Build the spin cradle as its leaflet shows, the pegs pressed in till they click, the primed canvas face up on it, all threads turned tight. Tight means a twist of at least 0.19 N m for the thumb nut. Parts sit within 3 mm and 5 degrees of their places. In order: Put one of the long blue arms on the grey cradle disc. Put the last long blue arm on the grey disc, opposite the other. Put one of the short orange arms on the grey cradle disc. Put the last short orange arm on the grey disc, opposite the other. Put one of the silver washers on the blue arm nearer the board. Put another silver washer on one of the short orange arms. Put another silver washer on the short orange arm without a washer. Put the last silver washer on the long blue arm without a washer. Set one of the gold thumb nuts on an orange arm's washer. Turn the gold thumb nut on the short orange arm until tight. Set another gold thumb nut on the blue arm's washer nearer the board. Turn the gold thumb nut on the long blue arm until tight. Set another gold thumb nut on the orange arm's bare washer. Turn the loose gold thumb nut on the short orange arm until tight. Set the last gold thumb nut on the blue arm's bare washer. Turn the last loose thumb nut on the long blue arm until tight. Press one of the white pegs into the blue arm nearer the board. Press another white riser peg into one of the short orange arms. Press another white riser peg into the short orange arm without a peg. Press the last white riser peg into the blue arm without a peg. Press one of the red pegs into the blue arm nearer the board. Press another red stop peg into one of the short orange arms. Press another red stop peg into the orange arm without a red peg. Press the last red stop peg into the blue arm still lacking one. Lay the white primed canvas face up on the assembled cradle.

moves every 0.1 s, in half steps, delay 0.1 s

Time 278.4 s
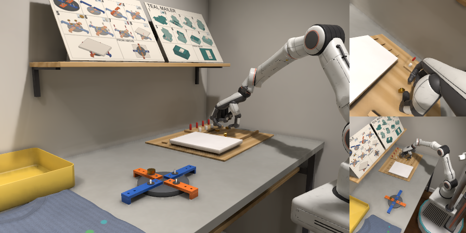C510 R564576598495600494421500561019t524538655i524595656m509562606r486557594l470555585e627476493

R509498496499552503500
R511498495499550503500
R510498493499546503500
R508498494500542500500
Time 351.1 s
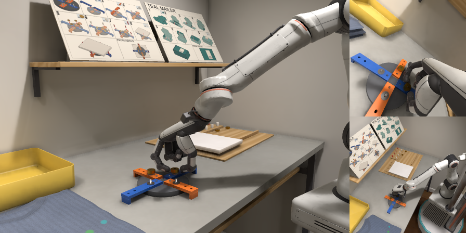C510 R501581463500600500426500567005t509547654i541583656m509562604r486559594l470557584e618464446

Rt505505500
Rt505503500
Rt505502499i496497498
Rt507502498i495497498
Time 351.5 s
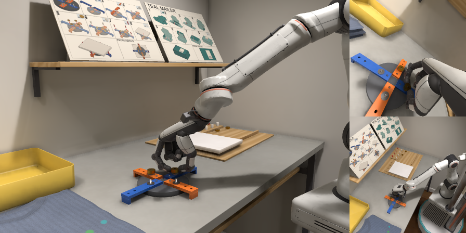C510 R501581463500600500426500567001t511550655i538581656m509562604r486559594l470557584e618464446

Rt508502498i494498498
Rt508502498i494497498
Rt508503498i494497497
Rt508504498i495496498
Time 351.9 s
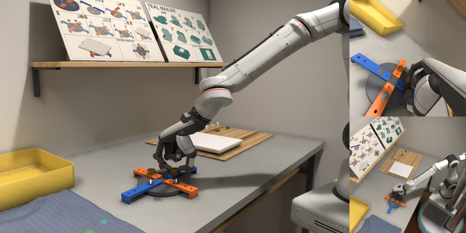C510 R501581463500600500426500567006t518546654i531585657m509562604r486559594l470557584e618464446

Rt507504498
Rt503498500i498501500
Rt501496500i499504500
Rt500495500i499505500
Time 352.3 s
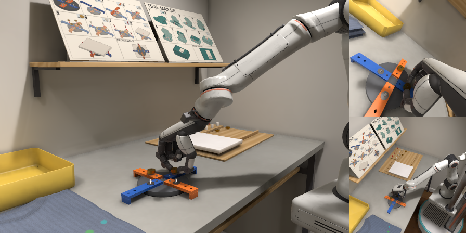C510 R501581463500600500426500567009t524544654i526586657m509562604r486559594l470557584e618464446

Rt497496500i503504500
Rt491499500i508500500
Rt487504500i513496500
Rt487506500i512494500
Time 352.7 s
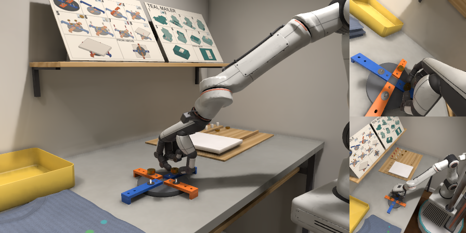C510 R501581463500600500426500567015t517540654i532590657m509562604r486559594l470557584e618464446

Rt493507500i506494500
Rt500507500i500494499
Rt505508499i496493498
Rt505507499i496493498
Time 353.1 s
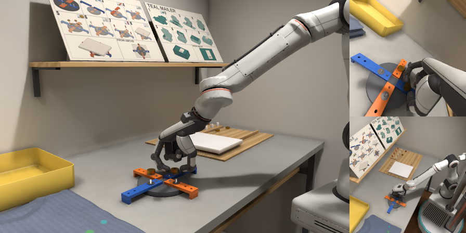C510 R501581463500600500426500567004t508547655i540583657m509562604r486559594l470557584e618464446

Rt505503499i497496498
Rt505502499i496497498
Rt506501499i495498498
Rt507502499i494498498
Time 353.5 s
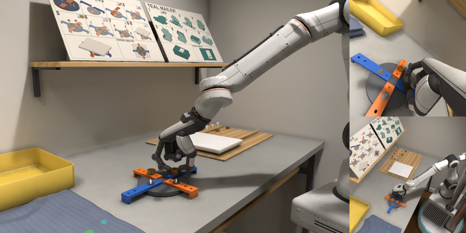C510 R501581463500600500426500567001t512550655i537581657m509562604r486559594l470557584e618464446

Rt508502498i494498498
Rt509502498i495497498
Rt509503498i495496498
Ri496496498
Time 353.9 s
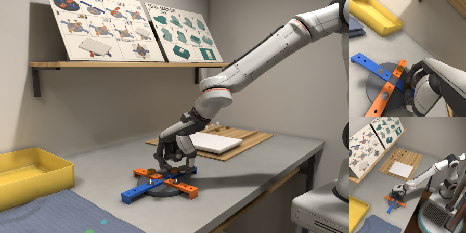C510 R501581463500600500426500567006t518546655i530585657m509562604r486559594l470557584e618464446

Rt505505498
Rt502497500i498503500
Rt501495500i499506500
Rt499495500i501505500
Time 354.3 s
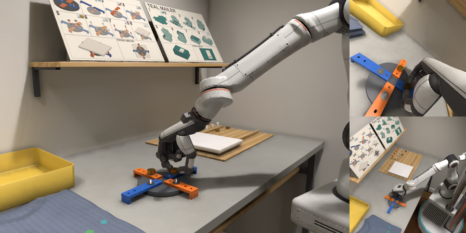C510 R501581463500600500426500567009t523544655i525586657m509562604r486559594l470557584e618464446

Rt494498500i507502500
Rt488502500i511498500
Rt486505500i513495500
Rt491506499i509494499
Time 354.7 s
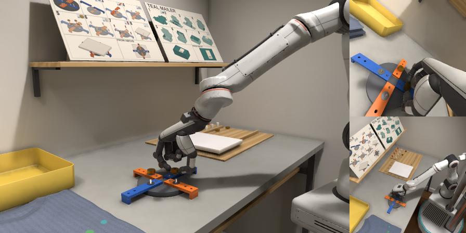C510 R501581463500600500426500567015t517540655i532590657m509562604r486559594l470557584e618464446

Rt498507499i503494499
Rt503508499i497493498
Rt505508499i495492498
Rt505504500i496495499
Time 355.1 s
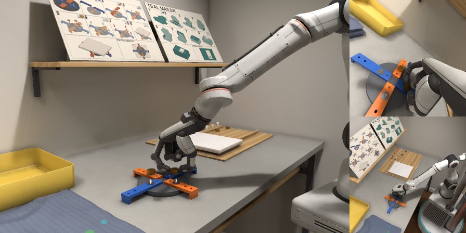C510 R501581463500600500426500567000t510550654i539581656m509562604r486559594l470557584e618464446

hold
Rt506502499i496497498
Rt507501498i495498498
Rt508501498i494498498
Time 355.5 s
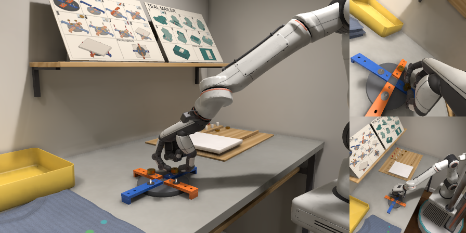C510 R501581463500600500426500567002t513549655i536582657m509562604r486559594l470557584e618464446

Rt509502498i494498498
Rt508503498i494497498
Rt508504498i495496498
Rt507504498i497496498
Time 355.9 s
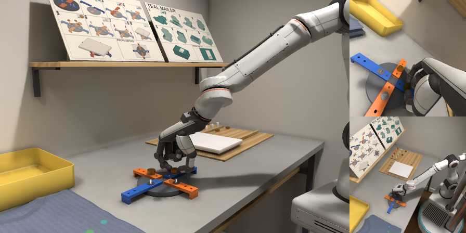C510 R501581463500600500426500567007t520545654i528585657m509562604r486559594l470557584e618464446

Rt503498500i498502500
Rt501495500i499505500
Rt500495500i500505500
Rt496497500i504503500
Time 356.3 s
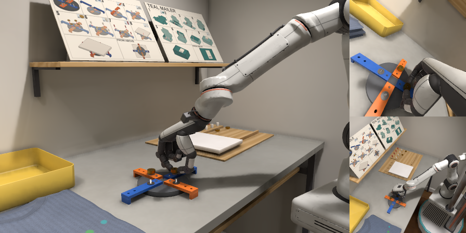C510 R501581463500600500426500567011t524542654i525588657m509562604r486559594l470557584e618464446

Rt490501500i510499500
Rt486505500i513496500
Rt488506500i511494500
Rt495506500i505494500
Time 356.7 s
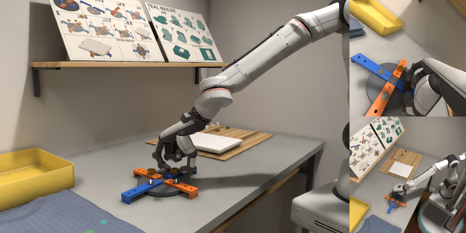C510 R501581463500600500426500567011t511543654i538588657m509562604r486559594l470557584e618464446

Rt501507500i499493499
Rt505508499i496493498
Rt506506499i496494498
Rt505503499i497496498
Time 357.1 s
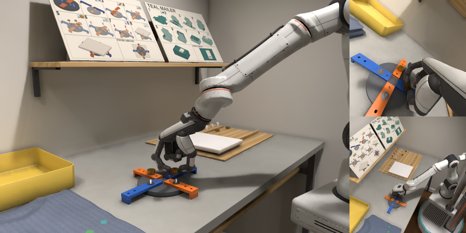C510 R501581463500600500426500567000t511550654i539581656m509562604r486559594l470557584e618464446

Rt505502499i496497498
Rt506501499i495498498
Rt507501499i494498498
R503500501t508502498i494498498
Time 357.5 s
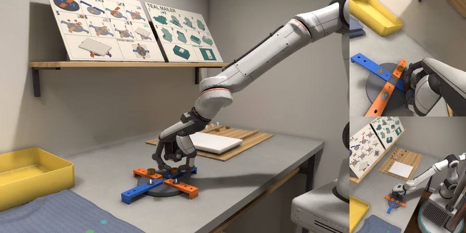C510 R501581463500600500426500567003t514548655i535583657m509562604r486559594l470557584e618464446

Rt509503498i494497498
Rt509503498i495497498
Ri496496498
Rt504499500i498501500
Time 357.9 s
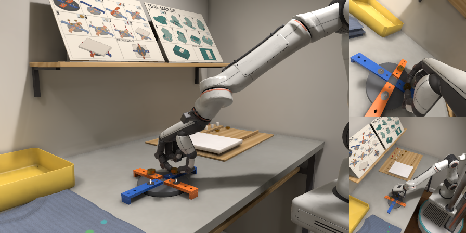C510 R501581463500600500426500567008t521545655i528585657m509562604r486559594l470557584e618464446

Rt502497500i499503500
Rt502495500i500505500
Rt498496500i502504500
Rt492499500i507501500
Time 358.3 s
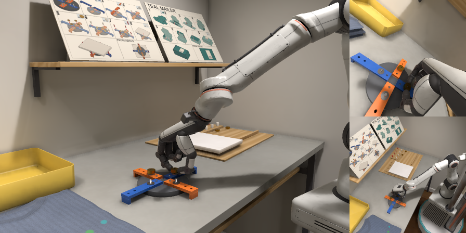C510 R501581463500600500426500567014t524540655i526590657m509562604r486559594l470557584e618464446

Rt487503500i512497500
Rt487506500i513494500
Rt492506499i508494499
Rt498507499i501494499
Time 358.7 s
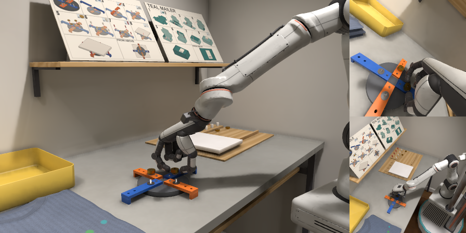C510 R501581463500600500426500567011t511543655i538587657m509562604r486559594l470557584e618464446

Rt503508499i496493498
Rt505508499i495493498
Rt505504500
Rt505502499i496497498
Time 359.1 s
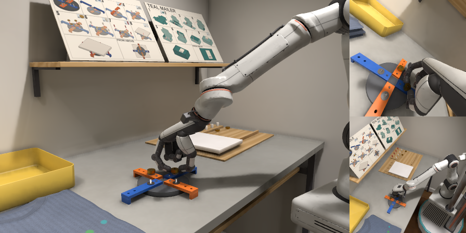C510 R501581463500600500426500567000t510550654i538581656m509562604r486559594l470557584e618465446

Rt506501499i496497498
Rt507501498i495498498
Rt508502498i494498498
Rt509502498i494497498
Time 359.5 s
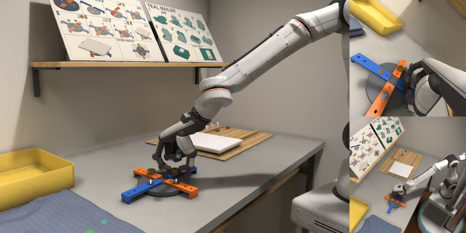C510 R501581463500600500426500567004t514547654i534583656m509562604r486559594l470557584e618465446

Rt509503498i494497498
Rt508504498
Rt507505498i498496498
Rt503498500i498502500
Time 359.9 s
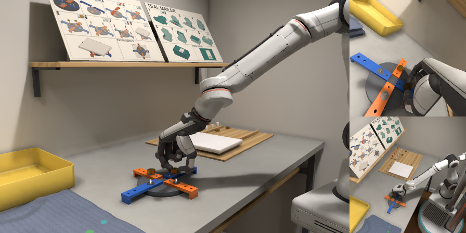C510 R501581463500600500426500567008t522544654i526585656m509562604r486559594l470557584e618464446

Rt502495500i499505500
Rt500495500i500505500
Rt495498500i505503500
Rt489502500i511499500
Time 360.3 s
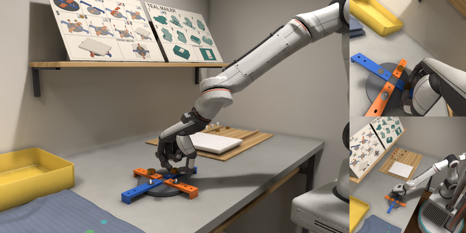C510 R501581463500600500426500567016t524540654i526590656m509562604r486559594l470557584e618464446

Rt486505500i513495500
Rt489506500i510493500
Rt496506500i504494500
Rt502507499i498493498
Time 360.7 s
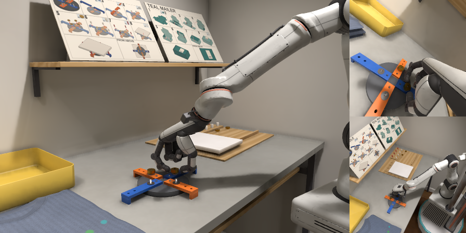C510 R501581463500600500426500567007t508545654i541585657m509562604r486559594l470557584e618464446

Rt505508499i495493498
Rt505505499
Rt505503499
Rt505502499i496497498
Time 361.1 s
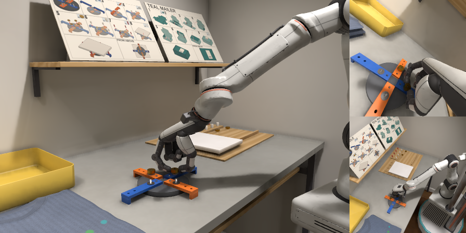C510 R501581463500600500426500567001t511550654i538581656m509562604r486559594l470557584e618465446

Rt506502499i495497498
Rt508502499i494498498
Rt509502498i494497497
Rt509503498i494497498
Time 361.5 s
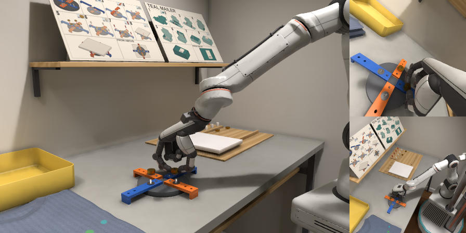C510 R501581463500600500426500567005t515547655i533584657m509562604r486559594l470557584e618464446

Rt509504498i495496498
hold
Rt504499500i498501500
Rt502496500i499504500
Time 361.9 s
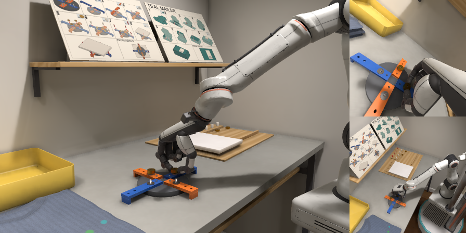C510 R501581463500600500426500567009t523544655i526586657m509562604r486559594l470557584e618464446

Rt501495500i499505500
Rt498497500i503503500
Rt491500500i508500500
Rt487504500i513496500
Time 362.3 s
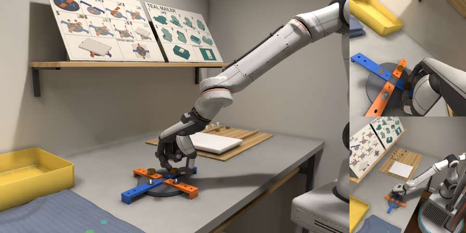C510 R501581463500600500426500567015t523540655i526590657m509562604r486559594l470557584e618464446

Rt487506499i512494499
Rt493506499i506494499
Rt500507499i500494499
Rt504508499i496493498
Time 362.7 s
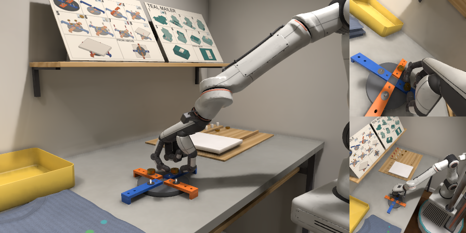C510 R501581463500600500426500567006t508546654i540584656m509562604r486559594l470557584e618464446

Rt505507499i496493498
Rt505504500i496495499
Rt505503499i496496498
Rt506502499i495497498
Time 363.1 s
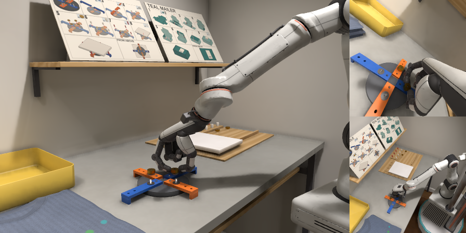C510 R501581463500600500426500567000t511550654i538581657m509562604r486559594l470557584e618464446

Rt508501498i495497497
Rt509502498i494497497
Rt510502498i494497497
Rt509503498i494496498
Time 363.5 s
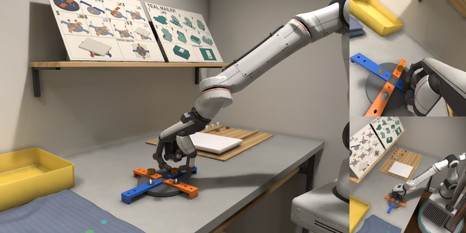C510 R501581463500600500426500567006t515547654i533584657m509562604r486559594l470557584e618464446

Rt508504498i496496498
hold
Rt503497500i499503500
Rt501495500i499505500
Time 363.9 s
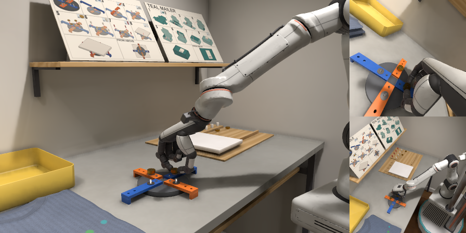C510 R501581463500600500426500567009t523544654i526586656m509562604r486559594l470557584e618464446

Rt499495500i501504500
Rt493498500i506502500
Rt488502500i512498500
Rt486505500i513495500
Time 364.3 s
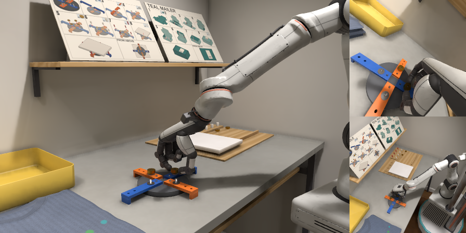C510 R501581463500600500426500567016t522540654i528590656m509562604r486559594l470557584e618464446

Rt491506500i509494500
Rt497507500i502494499
Rt503508499i497493498
Rt505508499i495492498
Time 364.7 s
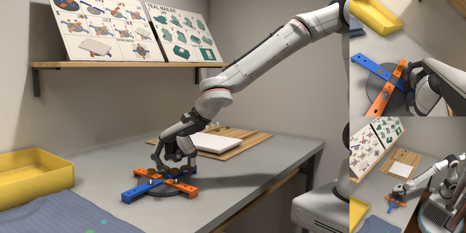C510 R501581463500600500426500567004t509547654i540583656m509562604r486559594l470557584e618464446

Rt505504499
Rt505503499i496496498
Rt506502499i495497498
R502500499t508502499i495497498
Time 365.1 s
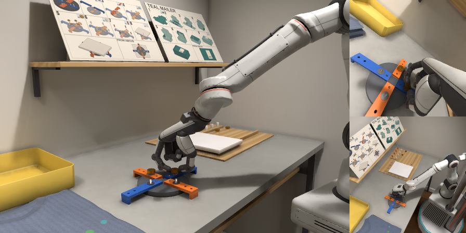C510 R501581463500600500426500567002t511549654i538582657m509562604r486559594l470557584e618464446

Rt508502498i494497497
Rt509503498i494497497
Rt508503498i494496498
Rt508504498i496496498
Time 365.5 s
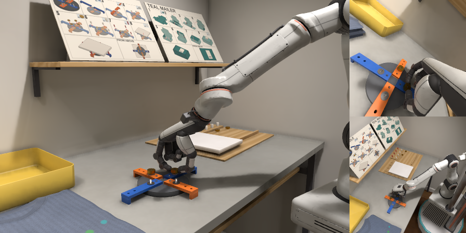C510 R501582463500600500426500567007t519546655i530585656m509562604r486559594l470557584e618465446

Ri497495498
Rt503498500i498501500
Rt501495500i499505500
Rt501495500
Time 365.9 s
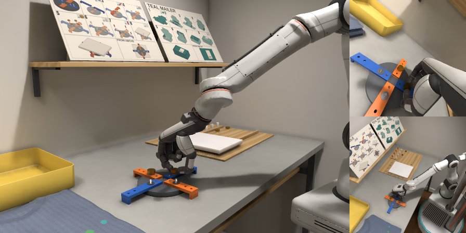C510 R501582463500600500426500567009t523544655i525586656m509562604r486559594l470557584e618465446

Rt496497500i504503500
Rt490500500i510499500
Rt486504500i513496500
Rt488506500i512494500
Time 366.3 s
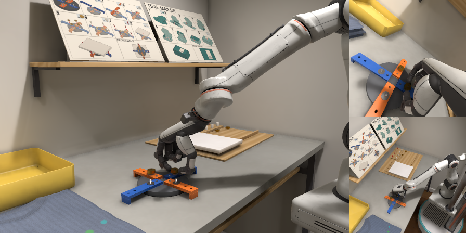C510 R501582462500600500426500567015t519540655i530590657m509562604r486559594l470557584e618465446

Rt495507500i505494500
Rt501507499i499493499
Rt505508499i495493498
Rt506505499i496494498
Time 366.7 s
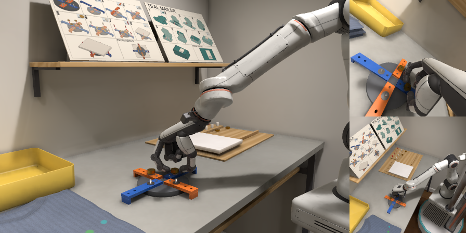C510 R501582463500600500426500567002t510549654i539581656m509562604r486559594l470557584e618465446

Ri497496498
Rt505502499i496497498
Rt506502499i495497498
Rt507502499i494498498
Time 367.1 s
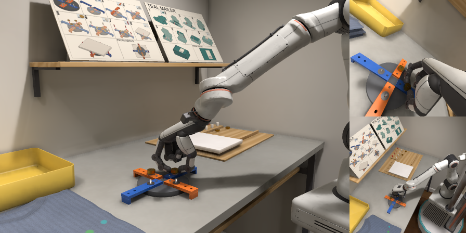C510 R501581463500600500426500567002t512549655i537581657m509562604r486559594l470557584e618465446

Rt508502498i494498497
Rt509503498i494497498
Rt508503498i495496498
Rt507504498i496496498
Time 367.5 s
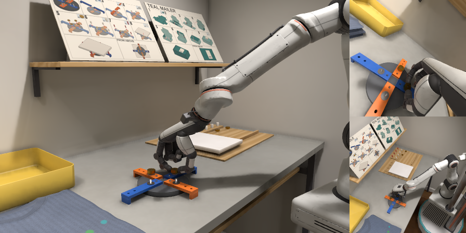C510 R501582463500600500426500567007t519546655i530585657m509562604r486559594l470557584e618465446

Rt503499500i497501500
Rt502496500i499504500
Rt501495500i500505500
Rt498496500i502504500
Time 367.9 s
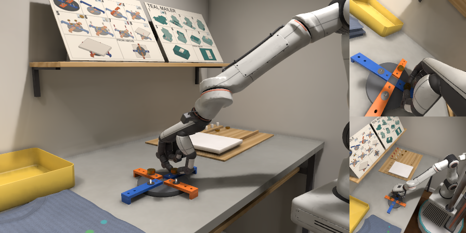C510 R501581463500600500426500567012t524542655i525588657m509562604r486559594l470557584e618465446

Rt492499500i507501500
Rt487503500i512497500
Rt487506500i513494500
Rt492506499i508494499
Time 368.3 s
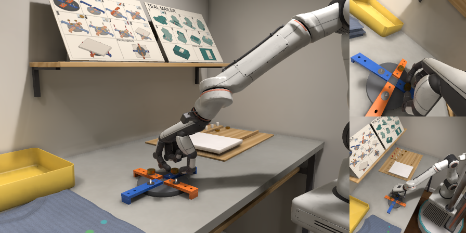C510 R501582463500600500426500567013t513542655i536589657m509562604r486559594l470557584e618465446

Rt499507499i501494499
Rt504508499i497493498
Rt505508499i495493498
Rt505504500
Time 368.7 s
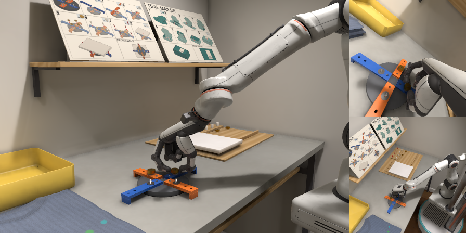C510 R501582463500600500426500567001t510549654i539581656m509562604r486559594l470557584e618465446

Rt505502499i497497498
Rt506502499i496497498
Rt507501498i495498498
Rt508501498i494498498
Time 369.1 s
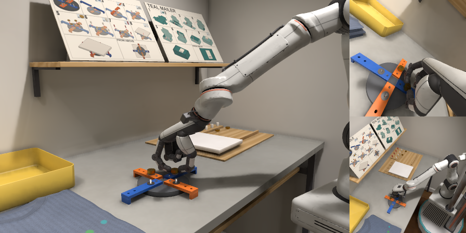C510 R501581463500600500426500567002t513549655i536582656m509562604r486559594l470557584e618465446

Rt509502498i494497498
Rt508503498i494497498
Rt508504498i495496498
Ri497496498
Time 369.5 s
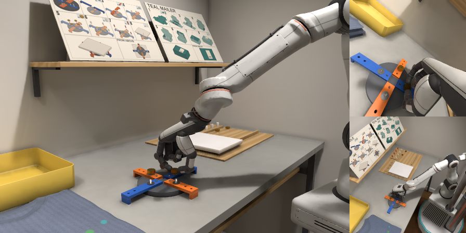C510 R501582463500600500426500567007t521545654i528585656m509562604r486559594l470557584e618465446

Rt503498500i499502500
Rt502495500i500505500
Rt500495500i501505500
Rt495497500i505503500
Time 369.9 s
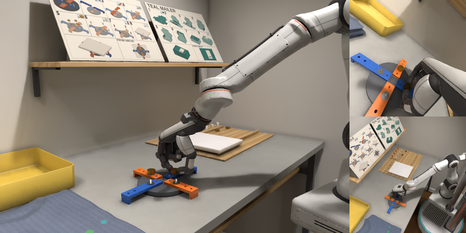C510 R501581463500600500426500567013t525541654i525589656m509562604r486559594l470557584e618465446

Rt488501500i510499500
Rt486505500i513495500
Rt489507500i510494500
Rt496507500i504494500
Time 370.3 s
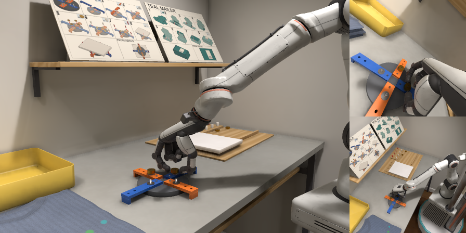C510 R501582463500600500426500567011t511543654i538587657m509562604r486559594l470557584e618465446

Rt502507500i498493499
Rt505508499i495492498
Rt505505499i496495498
Rt505503499
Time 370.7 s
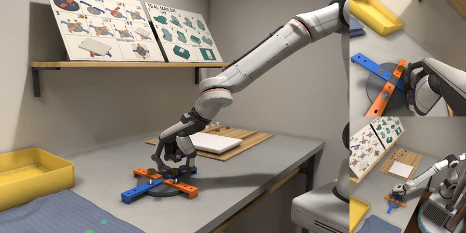C510 R501582463500600500426500567000t511550655i538580656m509562604r486559594l470557584e618465446

Rt505502499i496497498
Rt507501499i495498498
Rt508501499i494498498
R503500501t509502498i494498498
